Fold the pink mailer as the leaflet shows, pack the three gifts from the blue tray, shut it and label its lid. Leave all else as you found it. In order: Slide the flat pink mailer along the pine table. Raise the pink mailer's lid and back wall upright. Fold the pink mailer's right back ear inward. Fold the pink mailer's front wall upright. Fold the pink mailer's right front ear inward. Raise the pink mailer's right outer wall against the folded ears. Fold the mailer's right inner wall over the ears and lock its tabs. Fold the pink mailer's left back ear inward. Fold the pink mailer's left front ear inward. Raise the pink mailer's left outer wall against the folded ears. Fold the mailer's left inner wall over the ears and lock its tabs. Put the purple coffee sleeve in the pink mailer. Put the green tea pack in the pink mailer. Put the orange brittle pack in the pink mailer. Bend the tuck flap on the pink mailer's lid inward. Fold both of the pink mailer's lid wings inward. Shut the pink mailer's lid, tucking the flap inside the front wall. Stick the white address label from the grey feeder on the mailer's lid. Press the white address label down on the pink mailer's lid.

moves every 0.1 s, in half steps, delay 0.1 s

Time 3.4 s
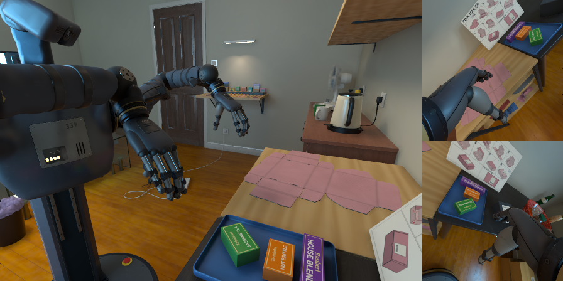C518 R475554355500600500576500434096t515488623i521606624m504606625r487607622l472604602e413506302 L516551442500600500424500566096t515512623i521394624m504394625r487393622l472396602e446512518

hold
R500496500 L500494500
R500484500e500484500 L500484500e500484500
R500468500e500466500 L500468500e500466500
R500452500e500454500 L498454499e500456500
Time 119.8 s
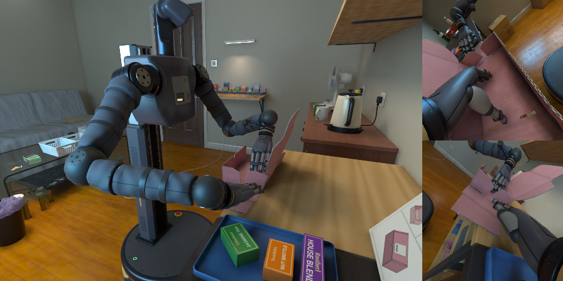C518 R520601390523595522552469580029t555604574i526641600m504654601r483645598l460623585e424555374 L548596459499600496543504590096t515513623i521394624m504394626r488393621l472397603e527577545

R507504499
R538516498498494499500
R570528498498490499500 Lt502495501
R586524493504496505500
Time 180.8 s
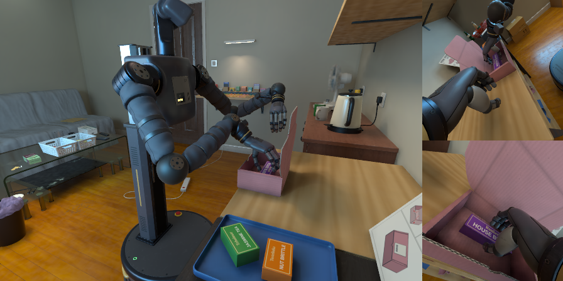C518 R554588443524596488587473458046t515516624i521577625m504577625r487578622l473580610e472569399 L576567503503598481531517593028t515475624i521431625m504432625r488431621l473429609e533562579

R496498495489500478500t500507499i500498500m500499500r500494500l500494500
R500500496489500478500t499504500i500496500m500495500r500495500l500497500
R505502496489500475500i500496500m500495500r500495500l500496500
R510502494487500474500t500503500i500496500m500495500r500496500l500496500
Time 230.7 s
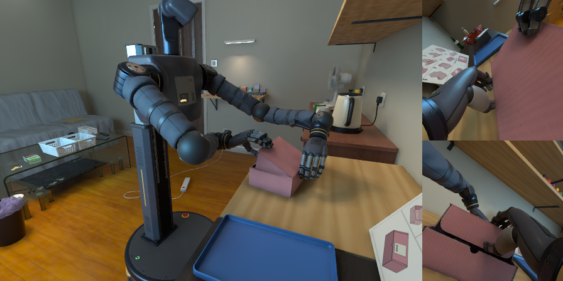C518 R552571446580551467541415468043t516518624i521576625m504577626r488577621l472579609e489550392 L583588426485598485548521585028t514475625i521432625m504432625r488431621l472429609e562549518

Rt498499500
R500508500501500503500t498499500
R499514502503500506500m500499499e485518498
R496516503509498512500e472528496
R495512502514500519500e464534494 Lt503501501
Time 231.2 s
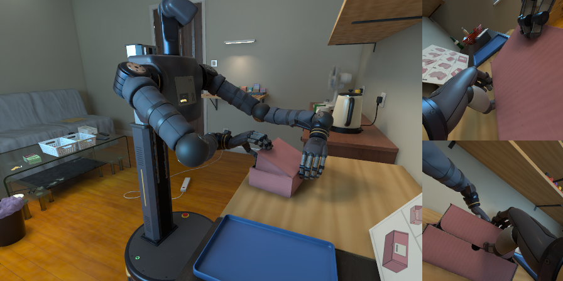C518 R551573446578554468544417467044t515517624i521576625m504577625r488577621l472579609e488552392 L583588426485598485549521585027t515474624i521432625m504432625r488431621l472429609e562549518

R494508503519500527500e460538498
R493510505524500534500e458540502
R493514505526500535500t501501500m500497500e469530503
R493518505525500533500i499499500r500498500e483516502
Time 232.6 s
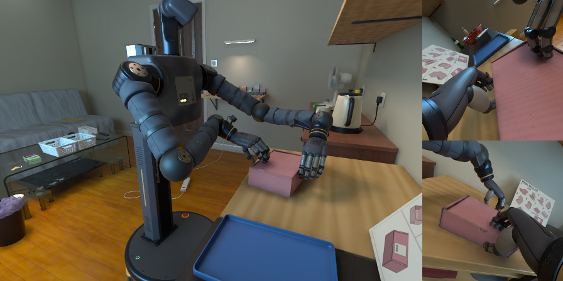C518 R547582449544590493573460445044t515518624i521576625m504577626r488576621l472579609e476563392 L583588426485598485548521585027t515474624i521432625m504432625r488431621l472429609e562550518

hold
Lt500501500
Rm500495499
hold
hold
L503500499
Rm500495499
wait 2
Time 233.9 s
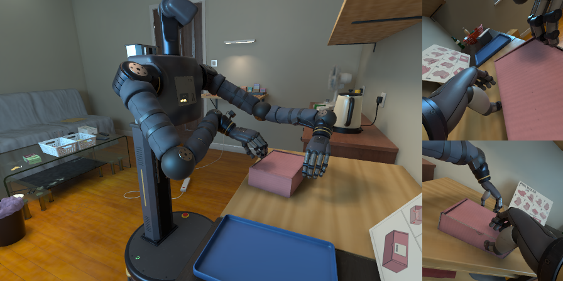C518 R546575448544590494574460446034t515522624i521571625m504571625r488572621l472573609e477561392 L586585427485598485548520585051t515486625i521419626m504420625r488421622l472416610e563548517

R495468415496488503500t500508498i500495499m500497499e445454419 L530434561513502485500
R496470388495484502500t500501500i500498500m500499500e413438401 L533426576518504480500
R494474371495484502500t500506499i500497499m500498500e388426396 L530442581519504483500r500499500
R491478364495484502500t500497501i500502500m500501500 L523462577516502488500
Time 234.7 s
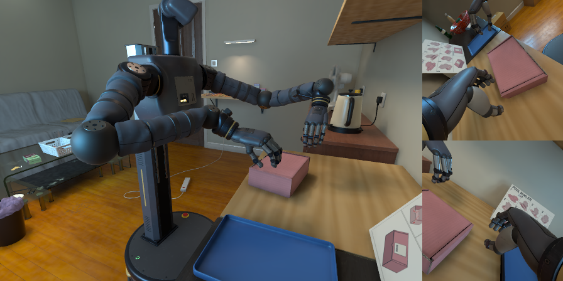C518 R542565400542591497585460466030t515524624i521569625m504570625r488570621l472572609e440535361 L597566458503600505552494585062t515492624i521415625m504415625r488414622l472412609e571536536

R452494377494488499500e385432497 L498496561
R436496384494490499500 L499498522503500499500
R422500390497492498500 L499500502
R414502397495494497500
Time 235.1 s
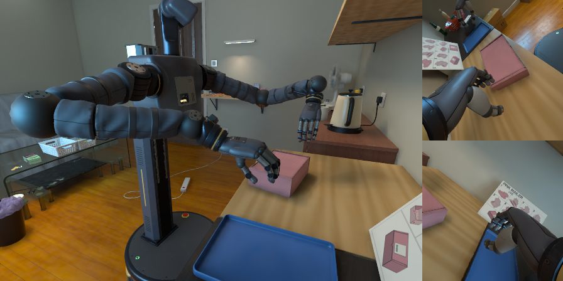C518 R531564373543590496587458475031t515524624i521569625m504570625r488570621l472572609e415520359 L597565469505599509552490585062t515492624i521415625m504415625r488414622l472412609e570536547

R408504403494496494500 L500500500
R408504410496496495500
R430502433497498496500
R455500457497498496500
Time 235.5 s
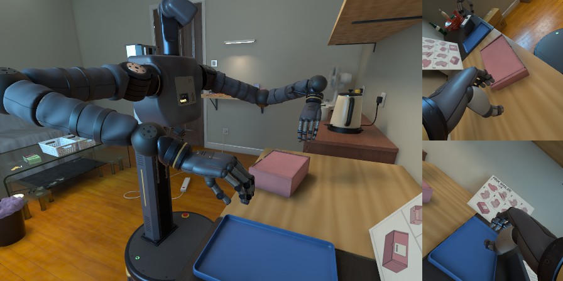C518 R512564353546589494586454479031t515524624i521569625m504570625r488570621l472572609e396509366 L597565469505599509552489585062t515492624i521415625m504415625r488414622l472412609e570536547

R468504471
R470504472498500499500
R469502469497500498500
R469500469e497460505
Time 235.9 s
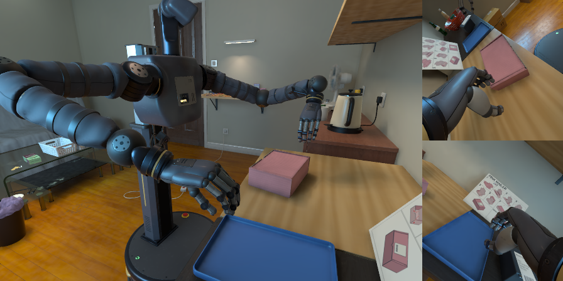C518 R505565346548588493586452481031t515524624i521569625m504570625r488570621l472572609e391503369 L597565469505599509552489585062t515492624i521415625m504415625r488414622l472412609e570536547

R448504453497498496500
R421506428496498491500
R405508412495498488500
R403512411495498488500
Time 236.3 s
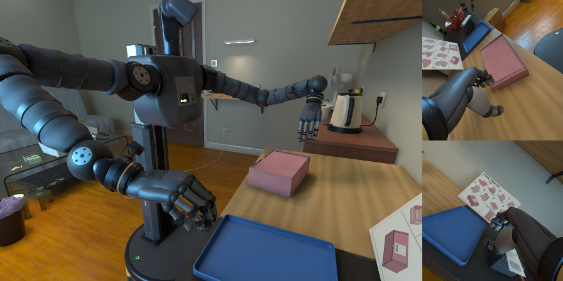C518 R492565333552585491583447483031t515524624i521569625m504570625r488570621l472572609e390493371 L597565469505599509552489585062t515492624i521415625m504415625r488414622l472412609e570536547

R413514417496498486500
R427516425496498486500
R449524428495500484500
R469534428496500479500
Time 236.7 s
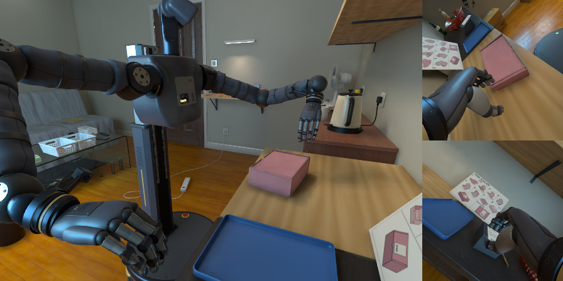C518 R475568315560579489578439486031t515524624i521569625m504570625r488570621l472572609e391494370 L597565469505599509552489585062t515492624i521415625m504415625r488414622l472412609e570536547

R490550428496500475500
R506560428495502472500
R511550447496502479500
R506522476
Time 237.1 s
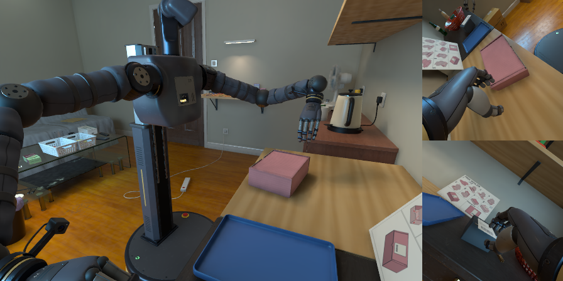C518 R475578301574566487565425488031t515524624i521569625m504570625r488570621l472572609e398516365 L597565469505599509552489585062t515492624i521415625m504415625r488414622l472412609e570536547

R501500494
hold
R500500500
R516500495500500500500
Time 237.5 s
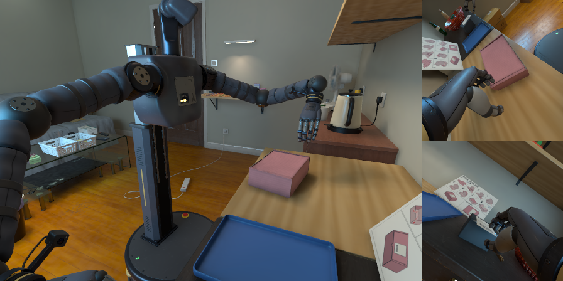C518 R475579299575565486564424488031t515524624i521569625m504570625r488570621l472572609e401523365 L597565469505599509552489585062t515492624i521415625m504415625r488414622l472412609e570536547

R537500491499500497500
R546498491
R539498492
R524496495
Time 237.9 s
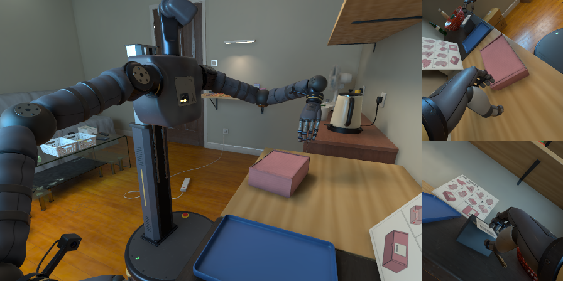C518 R482579297576564486563423488031t515524624i521569625m504570625r488570621l472572609e404526364 L597565469505599509552489585062t515492624i521415625m504415625r488414622l472412609e570536547

R510498499
hold
Rt500501500l500499500
Rt500505500i500496500m500496500r500495500l500495500
hold
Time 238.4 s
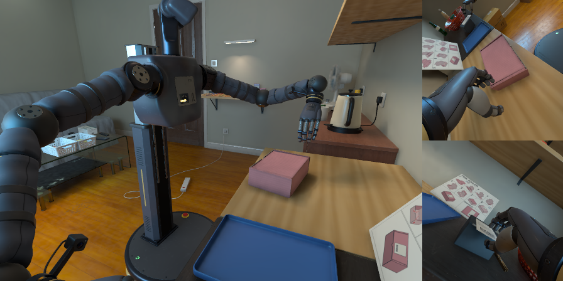C518 R485579297576564486563423488031t515524624i521569625m504570625r488570621l472572609e405527364 L597565469505599509552489585062t515492624i521415625m504415625r488414622l472412609e570536547

Rt500505500m500496500r500495500l500495500
Rt500504500i500496500m500496500r500495500l500495500
Rt500504500m499496500r500495500l500495500
Rt500504500i500496500m499496500r500495500l500496500
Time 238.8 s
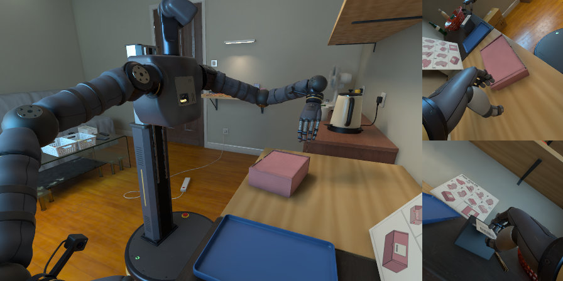C518 R484579297576564486563423488020t515530624i521565625m505565625r488564622l472566609e405527364 L597565469505599509552489585062t515492624i521415625m504415625r488414622l472412609e570536547

Rt500504500i500496500m500496500r500495500l500496500
Rt500504500i500496500m500496500r500495500l500496500
Rt499504500i500496500m500496500r500495500l500496500
Rt499504500i500496500m500496500r500495500l500496500
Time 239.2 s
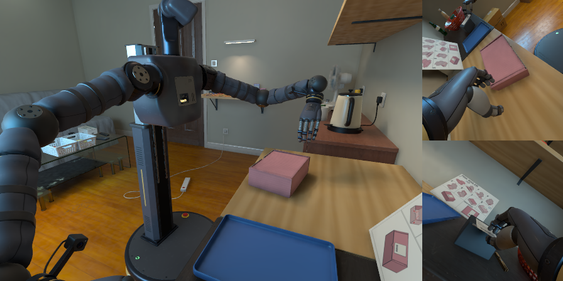C518 R484579297576564486563423488010t516535624i521560625m504559625r488558622l472560609e405527364 L597565469505599509552489585062t515492624i521415625m504415625r488414622l472412609e570536547

Rt500504500i500496500m500496500r500495500l500496500
Rt500505500i500496500m500496500l500496500
Rt500505500i500496500m500495500r500499500l500497500
Rt500502499i500498500m501500500l500497500
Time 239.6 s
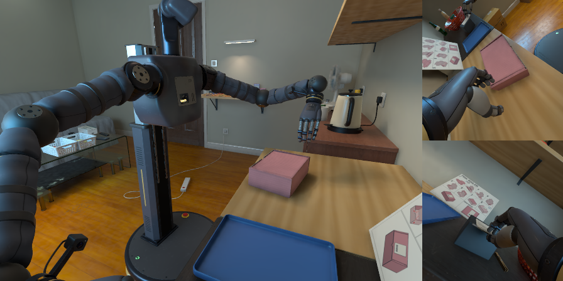C518 R484579297576564486563423488002t515538625i521555625m504555625r487553622l472555609e405527364 L597565469505599509552489585062t515492624i521415625m504415625r488414622l472412609e570536547

Rt501506498i499498499m500499499r500498499
Rt501510496i499496498m500498498
hold
Rl500499500
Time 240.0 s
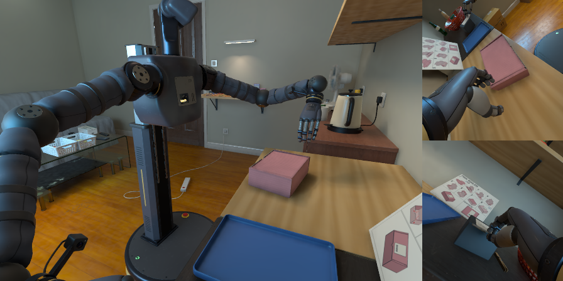C518 R484579297576564486563423489000t515540624i521555625m504555625r487553622l472552609e405527364 L597565469505599509552489585062t515492624i521415625m504415625r488414622l472412609e570536547

Rt501507498i500495498m500497499r501497499
hold
hold
hold
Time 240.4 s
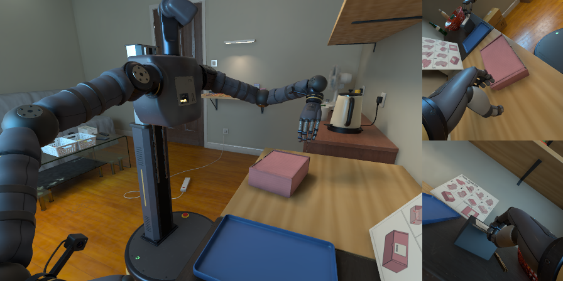C518 R484579297576564486563423489000t515541624i521554625m504555625r488553622l472551609e405527364 L597565469505599509552489585062t515492624i521415625m504415625r488414622l472412609e570536547

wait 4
R500496500
R499486502
R496472503
R494458503
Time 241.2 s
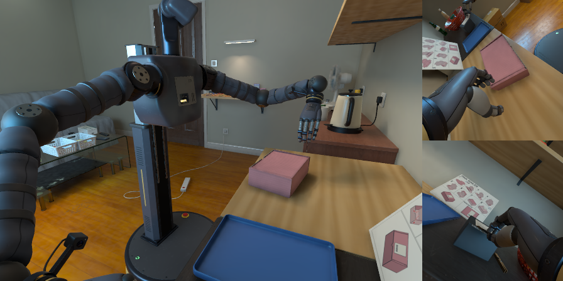C518 R485578297576564486563423489000t515541624i521554625m503554625r488552622l472551609e405526364 L597565469505599509552489585062t515492624i521415625m504415625r488414622l472412609e570536547

R494446510
R497442521
R501436535
R504428546m501497498
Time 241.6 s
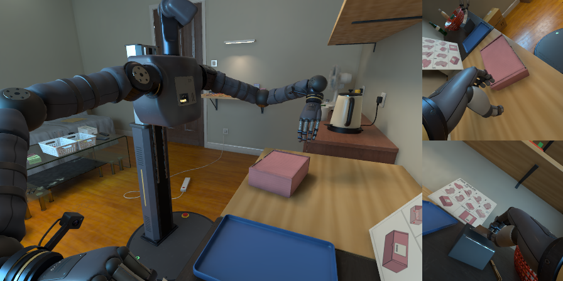C518 R484568299576564486563423488000t515542624i521554625m503554625r488550621l472551609e399517365 L597565469505599509552489585062t515492624i521415625m504415625r488414622l472412609e570536547

R504442539
R500472521
R500496504
hold
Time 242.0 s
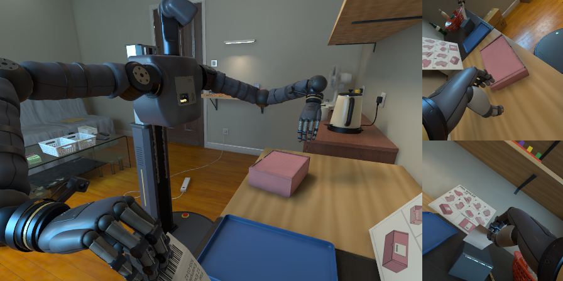C518 R484556307576564486563423488000t515542624i521554625m504554625r488550621l472551609e394504367 L597565469505599509552489585062t515492624i521415625m504415625r488414622l472412609e570536547

hold
hold
hold
hold
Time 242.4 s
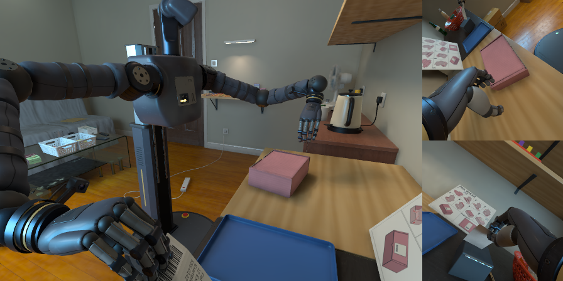C518 R484557307576564486563423488000t515542624i521554625m504554625r488550621l472551609e394504367 L597565469505599509552489585062t515492624i521415625m504415625r488414622l472412609e570536547

hold
R532492541501492514500
R565482585505484528500 L499500502
R579476604503484531500
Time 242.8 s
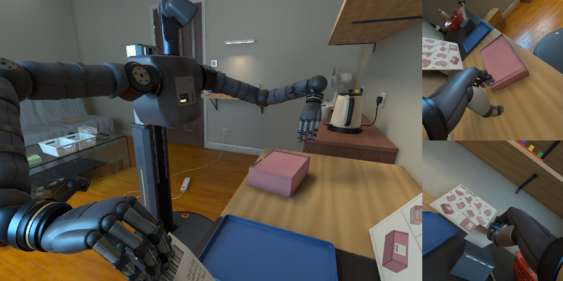C518 R486557309573567488566426489000t515542624i521554625m504554625r488550621l472551609e393503367 L597565469505599509552489585062t515492624i521415625m504415625r488414622l472412609e570536547

R577482605503488527500 L501500503
R575486604503490520500
R573490603501492514500
R573492603
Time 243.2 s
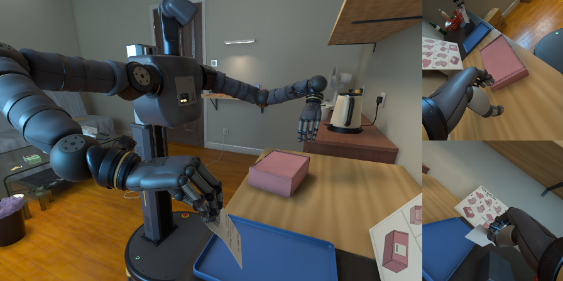C518 R502553332559580496580440495000t515542624i521554625m504554625r488550621l472551609e393496369 L597565469505599509552489585062t515492624i521415625m504415625r488414622l472412609e570536547

R570496601
R550498574499502497500
R528500541
R517500523500502496500
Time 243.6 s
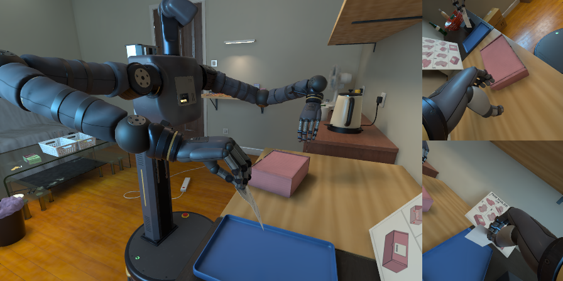C518 R516553352557582497582443496000t515542624i521554625m504554625r488550621l472551609e395501367 L597565469505599509552489585062t515492624i521415625m504415625r488414622l472412609e570536547

R515502522502502497500
R518500526500504496500
R517502528 Le501496503
R516500525500504496500
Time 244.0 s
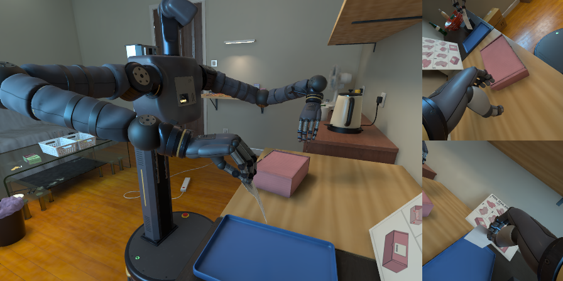C518 R519553357559581496580441494000t515542624i521554625m504554625r488550621l472551609e395507366 L597565469505599509552489585062t515492624i521415625m504415625r488414622l472412609e570537547

R519494524498504495500
R522506538498504495500
R545502567498510487500e538540482
R564502595497516480500e566564477
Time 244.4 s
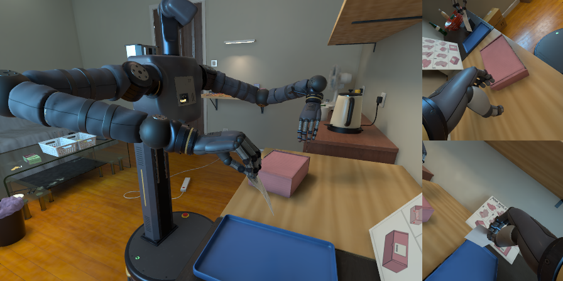C518 R523553364562578493578438492000t515542624i521554625m504554625r488550621l472551609e398511365 L597565469505599509552489585062t515492624i521415625m504415625r488414622l472412609e570535547

R571496611497520477500e589584476
R565504610496522482500e606602486
R561502603496522486500e622608499
R558502601496524491500e635610516
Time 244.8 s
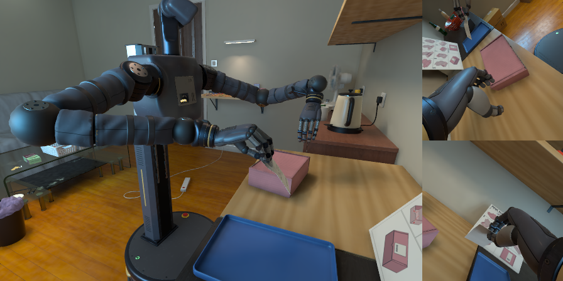C518 R537553385571569483567427484000t515542624i521554625m504554625r488550621l472551609e415528361 L597565469505599509552489585062t515492624i521415625m504415625r488414622l472412609e570535547

R555502606497526494500e649612540
R549506612497528496500e657612567
R545508612497530496500e655602591
R539506611497528496500e640582606
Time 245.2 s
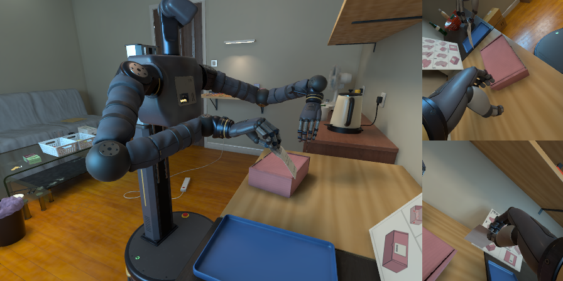C518 R549553407570564469559423474000t515542624i521554625m504554625r488550621l472551609e446551369 L597565469505599509552489585062t515492624i521415625m504415625r488414622l472412609e570535547

R530506602497524496500e616560608
R522506588499520497500e588542597
R515510568499512497500e555530574
R508514551497506496500e521530560 L498500499
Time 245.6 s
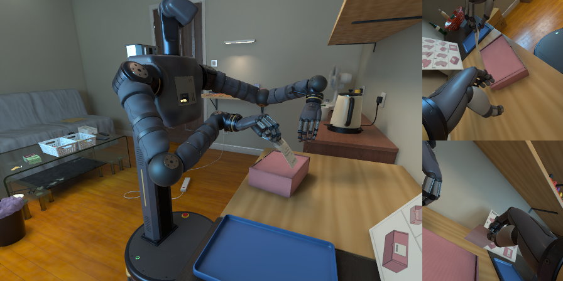C518 R555555428564562455551422465000t515542624i521554625m504554624r488550621l472551609e471565391 L597565469505599509552489585062t515492624i521415625m504415625r488414622l472412609e570535547

R504524539497502496500e498534549 L496500495
R502532533497500496500 L491500488
R501540531497498496500 L479504477503502499500
R500544525497500496500 L467506461504502497500
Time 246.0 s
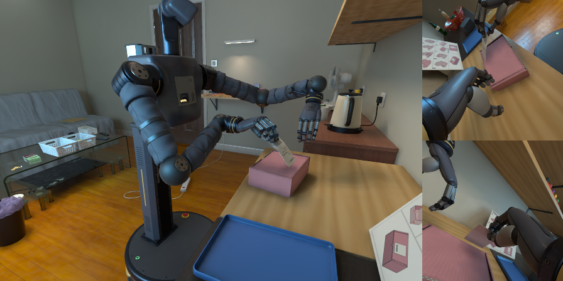C518 R556559438565560452548420465000t515542624i521554625m504554624r488550621l472551609e473571402 L596565468505599509552489585062t515492624i521415625m504415625r488414622l472412609e570535547

R496546519 L456508448505502496500
R495544513499500497500 L447508438505504496500
R492540509499498497500 L441510430506504497500
R492536507499500497500e490506501 L437510424507504495500
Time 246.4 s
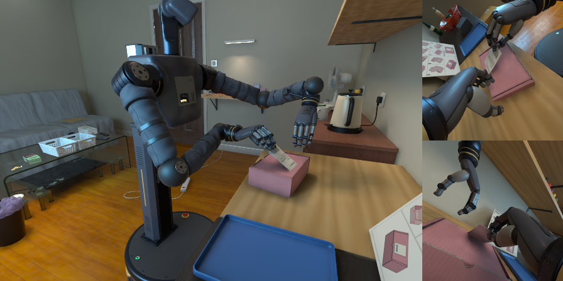C518 R556569442566557451546418466000t515542624i521554625m504554624r488550621l472551609e471575406 L587567458508599513553485583062t515492624i521415625m504415625r488414622l472412609e570537539

R493536505498500499500 L436512423507504495500
R495530504498500499500 L441510433505504496500
R496518503 L466506463
hold
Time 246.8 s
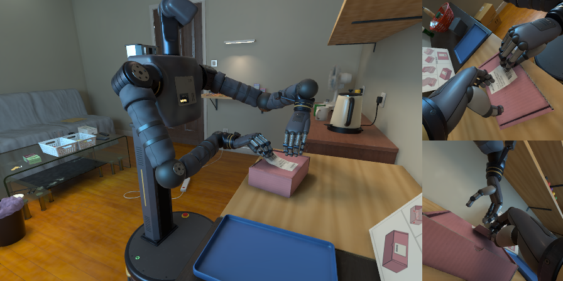C518 R555576443567556451545417467000t515542624i521554625m504554624r488550621l472551609e468576407 L574569442511598518555479581062t515492624i521415625m504415625r488414622l472412609e569538525

R500500500t500505498m500497499 L502500501
hold
Rt500503499i500497499m500498499 L499504502
Rt500501500i500499500m500500499 L495520504
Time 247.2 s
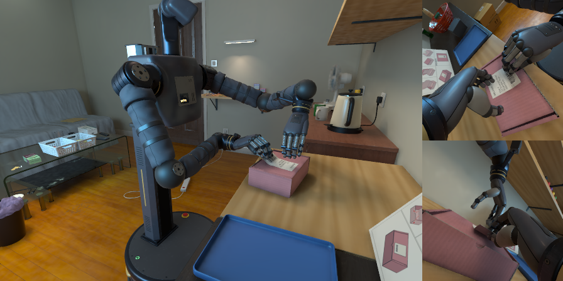C518 R555577443567556451545417467000t515542624i521554625m504554625r488550621l472551609e468576407 L573570441512598517555479581062t515492624i521415625m504415625r488414622l472412609e569538524

Rt500499500i500501500m500501500r500501500l500501500 L493536508
R500498500t500498500i500503500m500503500r500503500l500503500 L493544512500502500500
Rt500496500i500504500m500504500r500504500l500504500 L494538510
R500498500t500493500i500506500m500506500r500508500l500506500 L495522504
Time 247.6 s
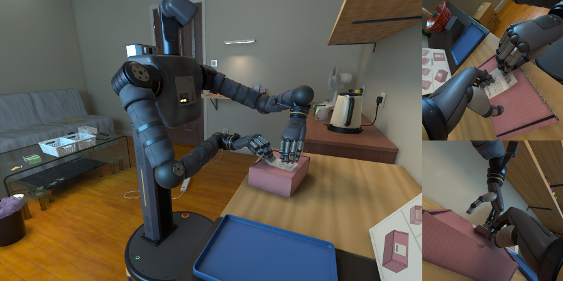C518 R555577443567556451545417467000t515541624i521555625m504555624r488551621l472552609e468576407 L572576442512598517556479580062t515492624i521415625m504415625r488414622l472412609e568542526

R500496500t500487500i500510501m500510501r500509500l500514500
R500496500t499488499i500508500r500509500 Li500498500
R500496500t499490499r500509501l500509500 L501512503m500498500
R500494500t499494499i500502500l500504500 Li500497500
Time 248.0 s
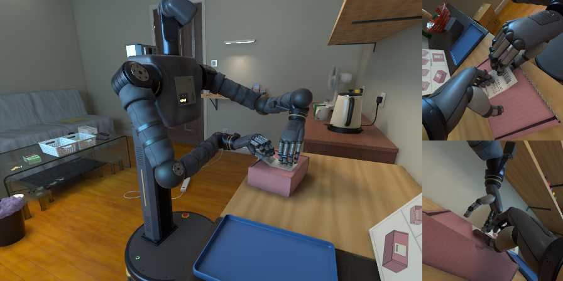C518 R555576443567556451545417467023t516527624i521565625m504565625r488561621l472565609e468576407 L571577442511598516556481580061t515492624i521417625m504416625r488414622l472412609e568543527

R499492502 Li500496501
R499492502 Lm500497501
R498492503t499500500r499501500
R498490503t499502500 Li500495500
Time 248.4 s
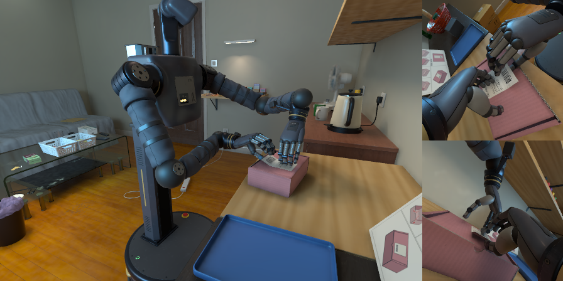C518 R555575443567556451545417467030t515522624i521567625m504566625r488567622l473569609e468576406 L571577442511598515556481580062t515492624i521417625m504415625r488414622l472412609e568543527

R496488503502498501500t499503500
R490486506505496507500t500504501 Li500494500
R486486508508492514500
R481484514513488518500t500503500 Li500494500
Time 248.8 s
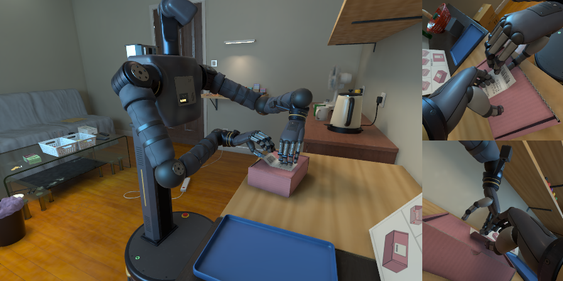C518 R554573444566558452547418467027t515524624i521567625m504566625r487568622l473569609e468576406 L572577443511598515556481580062t515492624i521416625m504414625r488414622l472412609e568543527

R478484515513488521500e498498492 Lm499498500
R486490508508492514500t500501500
Li500493500
R501502498 Lm500499501
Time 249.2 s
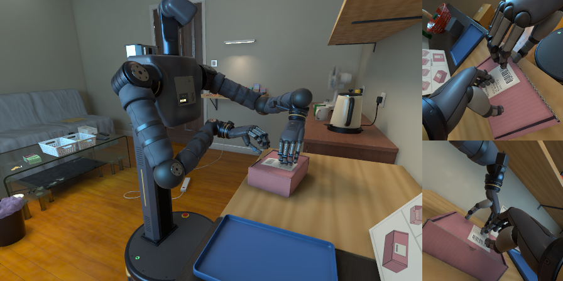C518 R549570447562569462559428465025t515527624i521567625m504566625r487568622l473569609e468576405 L571577443511598515556481580062t515492624i521416625m504414625r488414622l472412609e568543527

hold
R503500499505500507500 L500504500
R507496504519496527500 L500478500i500493500
R511492509531492543500e527496517 L501454503
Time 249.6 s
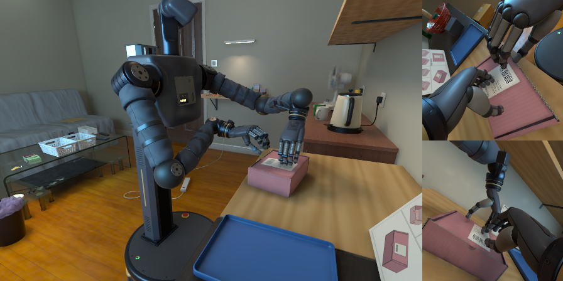C518 R550570447559573465563432463025t515527625i521567625m504566625r487568622l473569609e468576405 L572577443511598516556480580065t515492624i521412626m504413626r488414622l472412609e568543527

R509494508534492546500e532492520 L505446512500498500500i500502500m500501500
R509496505532494545500e530494524 L511456525496494503500i500505500
R510502499532496545500e530494528 L518466542493490505500
R513506493533500544500e532494529 L525472558492488507500m500501499
